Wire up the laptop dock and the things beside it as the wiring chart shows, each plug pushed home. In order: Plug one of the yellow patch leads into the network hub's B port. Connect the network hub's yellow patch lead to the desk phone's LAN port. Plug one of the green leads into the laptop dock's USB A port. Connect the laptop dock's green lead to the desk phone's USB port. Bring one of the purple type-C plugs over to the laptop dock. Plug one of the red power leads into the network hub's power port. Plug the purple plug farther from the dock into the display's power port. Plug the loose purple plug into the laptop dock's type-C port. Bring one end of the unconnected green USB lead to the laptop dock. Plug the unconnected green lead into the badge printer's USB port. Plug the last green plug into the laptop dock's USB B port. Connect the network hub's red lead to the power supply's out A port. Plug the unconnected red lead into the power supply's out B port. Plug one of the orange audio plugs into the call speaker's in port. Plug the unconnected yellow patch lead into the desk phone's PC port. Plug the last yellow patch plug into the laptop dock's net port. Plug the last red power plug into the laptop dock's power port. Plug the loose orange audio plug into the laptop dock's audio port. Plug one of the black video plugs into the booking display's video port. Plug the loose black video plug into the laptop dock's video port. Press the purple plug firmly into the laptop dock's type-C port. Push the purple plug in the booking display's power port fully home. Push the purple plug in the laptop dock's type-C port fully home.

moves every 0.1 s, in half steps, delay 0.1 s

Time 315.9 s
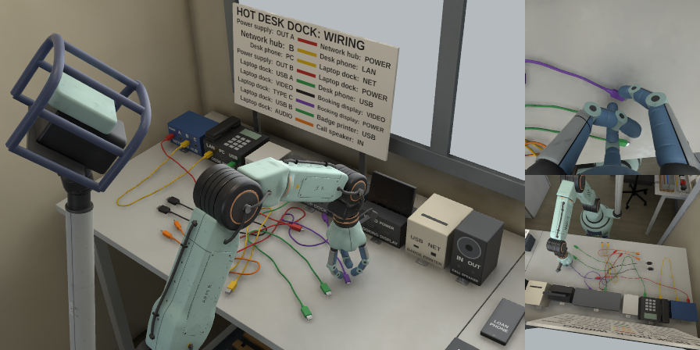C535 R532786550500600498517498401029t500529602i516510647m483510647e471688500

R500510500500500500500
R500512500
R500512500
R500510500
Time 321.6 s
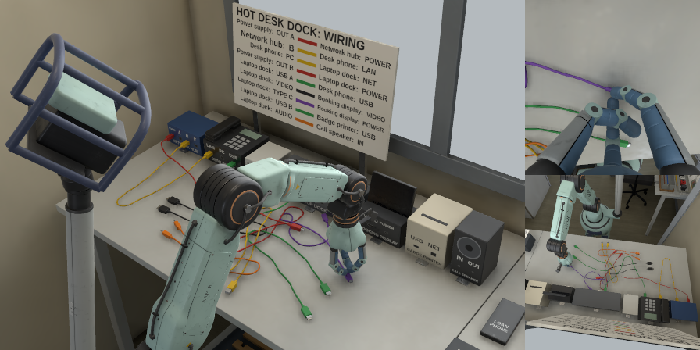C535 R532786550500600498516498401014t500528602i510503646m494504645e471688500

hold
hold
Ri510506500m486507502
hold
Rm487507501
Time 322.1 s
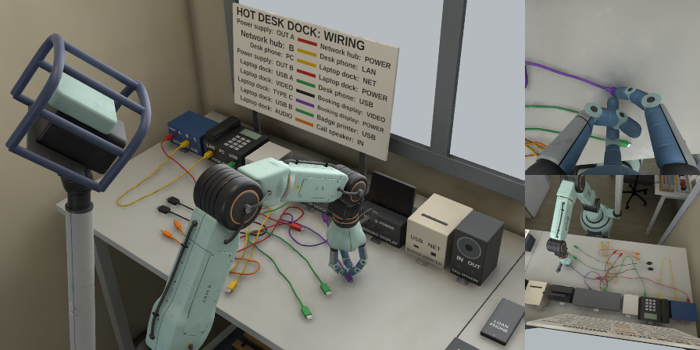C535 R532786550500600498516498401020t500529602i514508647m492505645e471688500

Ri503502500
Rm497502500
hold
hold
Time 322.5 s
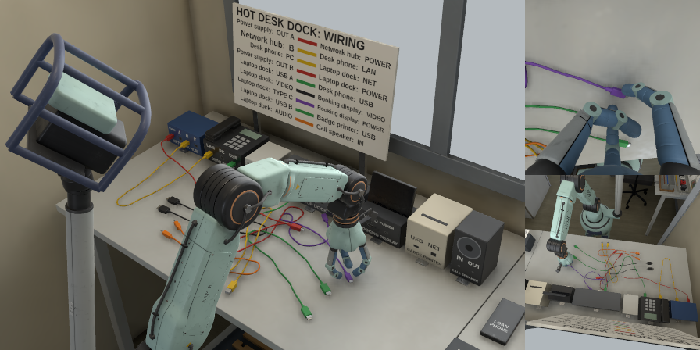C535 R532786550500600498516498401035t500529602i521512647m479512646e471688500

hold
hold
hold
R500494496
R502490492
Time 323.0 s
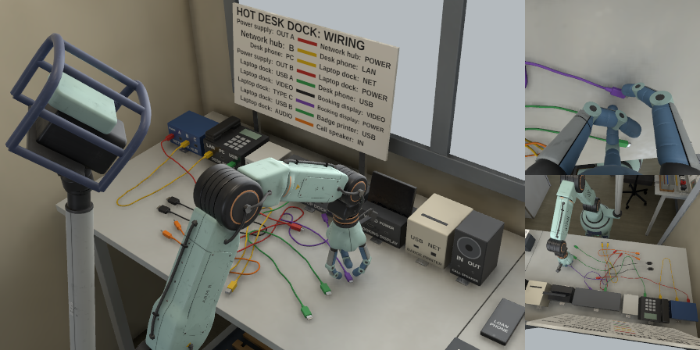C535 R532786550500600498516498401035t500528602i521512647m479512646e471688500

R504484486
R504482484
R501486486
R500492493
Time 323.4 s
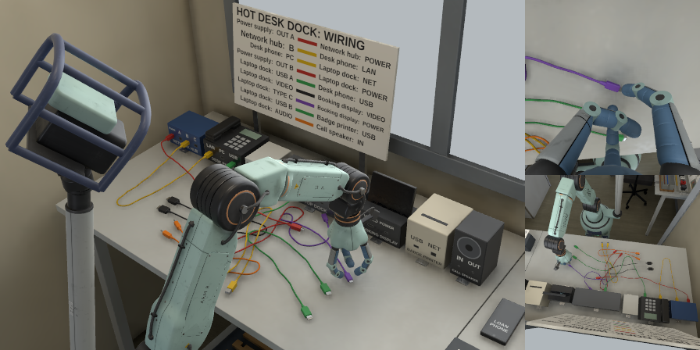C535 R532783547500600498516498401035t500529602i521512647m479512646e470687499

R501496497
hold
hold
Ri495498500m504497500
hold
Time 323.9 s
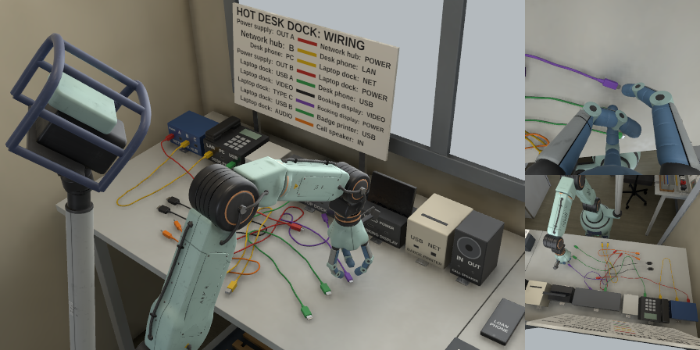C535 R532782547500600498516498401035t500528602i521512647m479512646e470686498

Ri496498500
Rm502499500
hold
hold
